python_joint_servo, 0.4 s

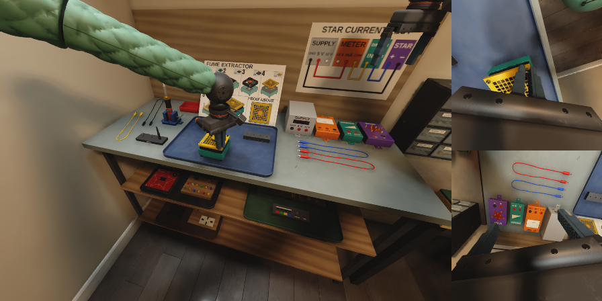R joints -14 122 23 96 121 -92 17, 672 -586 1146, 0 0 -100, 0 100 0, 110. L joints 124 19 -122 111 115 -62 110, 660 -49 880, 0 0 -100, -54 84 0, 8. Torso joints 489. Camera 146 -14 1260, 78 -8 -62, -11 -99 0
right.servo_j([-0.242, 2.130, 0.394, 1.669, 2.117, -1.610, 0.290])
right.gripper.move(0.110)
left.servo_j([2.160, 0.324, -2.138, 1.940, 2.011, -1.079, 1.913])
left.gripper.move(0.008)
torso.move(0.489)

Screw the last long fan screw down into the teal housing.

right.servo_j([-0.241, 2.131, 0.394, 1.667, 2.117, -1.611, 0.288])
left.servo_j([2.066, 0.373, -2.025, 1.939, 1.927, -1.182, 1.049])
left.gripper.move(0.000)
torso.move(0.488)
